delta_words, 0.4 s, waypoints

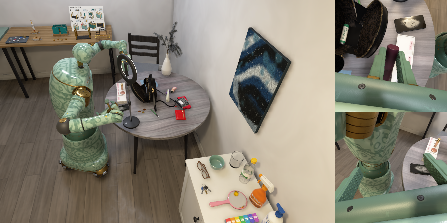R -370 1011 1118, -54 37 76, 70 -30 65, 110. L -306 1051 1663, 18 76 -62, -98 10 -17, 20. Base. Camera 1306, 3 68 74, 100 -5 0

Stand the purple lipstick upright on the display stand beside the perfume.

R right 0 tipaway 0 L left 45 down 7 away 40 tipnear 16 cw 3 close 6 B500500500
